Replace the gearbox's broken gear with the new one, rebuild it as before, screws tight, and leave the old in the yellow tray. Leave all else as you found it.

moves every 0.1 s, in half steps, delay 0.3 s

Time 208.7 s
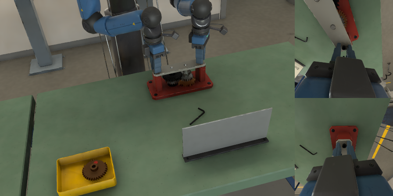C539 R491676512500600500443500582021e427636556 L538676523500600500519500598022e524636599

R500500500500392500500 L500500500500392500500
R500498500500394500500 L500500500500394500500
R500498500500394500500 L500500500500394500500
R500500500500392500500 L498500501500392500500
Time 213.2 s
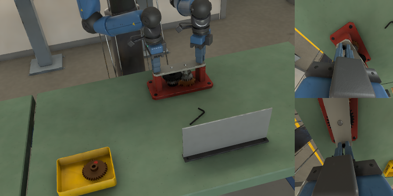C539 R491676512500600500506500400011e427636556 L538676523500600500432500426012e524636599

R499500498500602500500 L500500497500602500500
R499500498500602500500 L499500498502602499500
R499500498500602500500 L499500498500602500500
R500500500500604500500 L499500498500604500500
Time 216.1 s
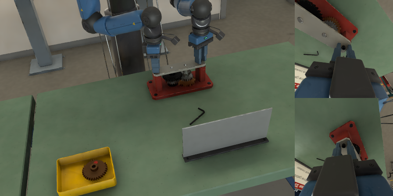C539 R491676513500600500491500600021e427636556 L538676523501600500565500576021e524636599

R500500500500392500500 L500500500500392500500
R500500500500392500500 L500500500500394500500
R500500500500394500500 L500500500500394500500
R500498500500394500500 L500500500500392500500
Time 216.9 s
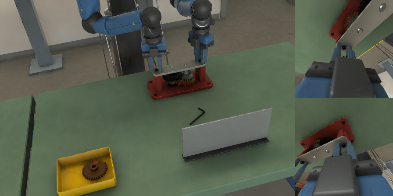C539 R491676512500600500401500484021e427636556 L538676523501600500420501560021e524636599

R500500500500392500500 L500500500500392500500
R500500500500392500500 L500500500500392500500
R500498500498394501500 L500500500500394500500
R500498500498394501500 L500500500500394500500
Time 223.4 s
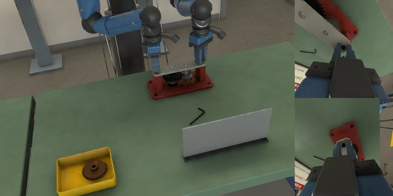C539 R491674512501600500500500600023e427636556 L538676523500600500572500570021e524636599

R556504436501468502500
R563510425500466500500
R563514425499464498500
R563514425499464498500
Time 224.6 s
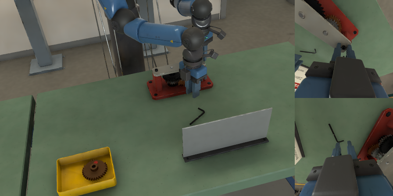C539 R527683470499600501436499576023e466622522 L538676523500600500572500570021e524636599

R505538496
R500518500
hold
hold
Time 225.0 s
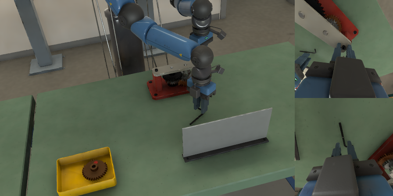C539 R530695466500600501430499572023e472616517 L538676523500600500572500570021e524636599

R500508503
R501518502
R501522502500498500500
R501524502
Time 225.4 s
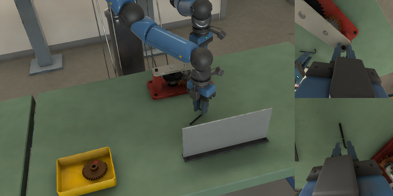C539 R530697466500600500430500572023e472616517 L538676523500600500572500570021e524636599

R500518503
R500508500
hold
R500500500499500498476
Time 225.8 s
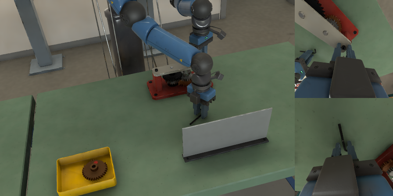C539 R530702466500600500430500571023e474614515 L538676523500600500572500570021e524636599

hold
hold
hold
hold
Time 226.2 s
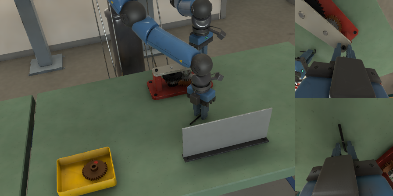C539 R531702466501600500430501571017e474614516 L538676523500600500572500570021e524636599

hold
L500496500500500500503
L500486500
L499474498500496500500
L497466490499482498500
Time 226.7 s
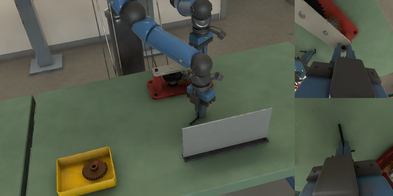C539 R531702466500600500430501571006e474614516 L538676523500600500572500570021e524636599

R500498500 L494466479497464500500
R498486501 L491474466496442501500
R500474503499498496500 L487482459497426500500
R499470508496490483500 L485488460498424501500
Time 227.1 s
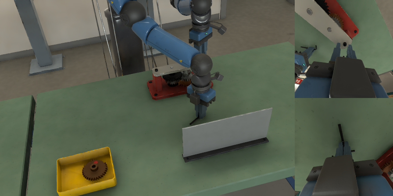C539 R531702466501600500430501571006e474614516 L537669520501600499561501579024e525635596

R496466514495482468500 L488494463500426503500
R494466521492474455500 L488494463501424502500
R493468526489466439500 L485492460501420502500
R493470532486460429500 L486494457501416502500
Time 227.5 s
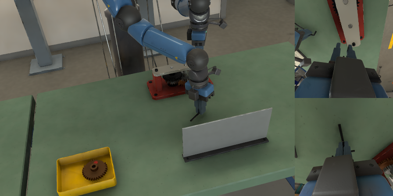C539 R530696468513599498425511566006e464623523 L535667512501600498509502600024e525634588

R494470533485458425500 L486494455501412502500
R492468535485458425500 L486494455501412502500
R492466535485458425500 L486494455500414500500
R491466536485458425500 L488494453500414500500
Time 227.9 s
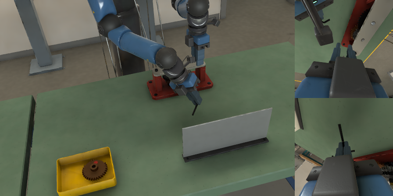C539 R529689475559580500427555540006e444633537 L532666502501600499448501586024e525631578

R485466538486458423500 L488494453500412500500
R481464536486460426500 L487494456498412501500
R480466532485464435500 L487496456498412501500
R483472527489472449500 L487504459500418500500
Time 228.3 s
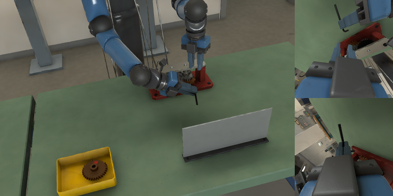C539 R526681483591537518461591513006e437635540 L529664492501600500406500535024e525627569

R487480519493482467500 L488516463500428500500
R493490511496490483500 L491524474499448498500
R498496507 L496528485497472500500
L499522496498490501500
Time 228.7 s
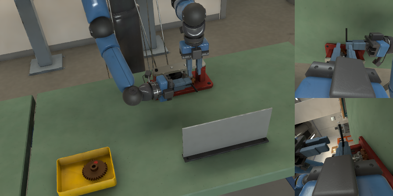C539 R523675489593502536497600501006e440632530 L526666483500600501403501475024e524623561

hold
hold
L500500500
hold
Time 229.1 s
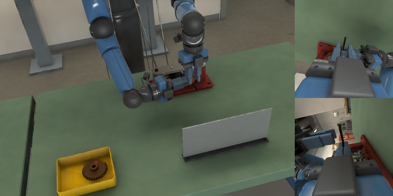C539 R522675490593500538500600500006e440632529 L525670481500600500407500463024e524622560

L498506501500498500500
L498512501
L498526501
L500540503
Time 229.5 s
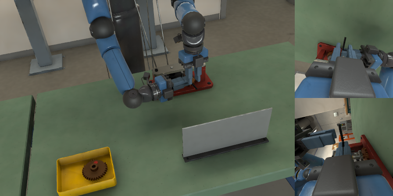C539 R522675490593500538500600500006e440632529 L525671481500600500407500462024e524623560

L500542503
L500530500
L500518500
hold
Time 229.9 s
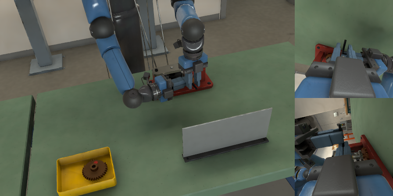C539 R522675490593500537500600500006e440632529 L525678481500600500408500462024e524623561

hold
L500498500500500500476
hold
hold
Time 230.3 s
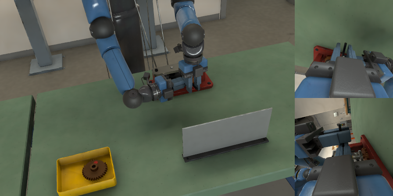C539 R522675490593500537500600500006e440632529 L525681481500600500408500462024e524623561

hold
hold
hold
hold
hold
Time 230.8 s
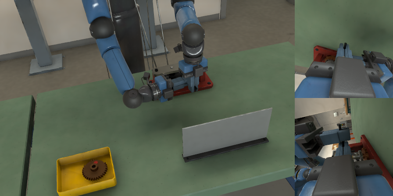C539 R522675490593500538500600500006e440632529 L525681481500600500408500462005e524623561

R500498500499500498518
hold
R500500500500500500500
hold
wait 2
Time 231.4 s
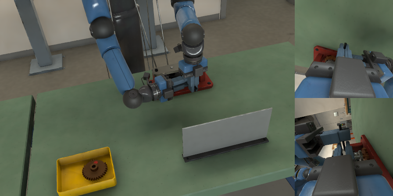C539 R522675490593500538500600500024e440632529 L525681481500600500408500462005e524623561

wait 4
R494498499
R485498494
R467500485 L501492502
R447500476 L504482505500498500500
R433498472 L515472519500490500500
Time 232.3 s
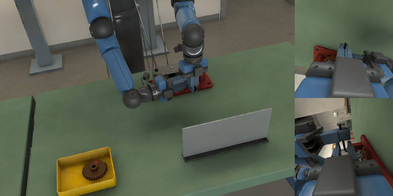C539 R521675489593500538500600500024e440632529 L525681481500600500408500462005e524623561

R430498472 L532466539500478500500
R443498477 L548468556500468500500
R460500486 L561480569500460500500
R479500494 L569488575502456499500
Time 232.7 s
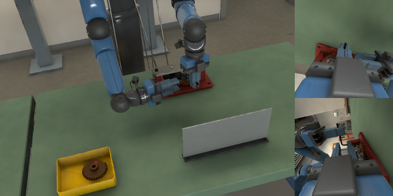C539 R507675483593500537500600500024e436632527 L529675485500600500411500454005e525625565

L571492577502456499500
R500498500 L567496572500458500500
L559498566500462500500
L546496550502470499500
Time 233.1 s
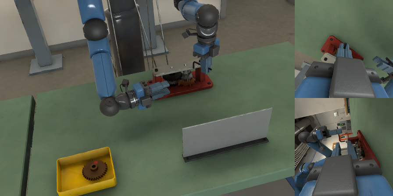C539 R502675481593500538500600500024e435631525 L543672501500600500430500428005e529631578

L529498533502482499500
L515498516502490499500
L505500506
hold
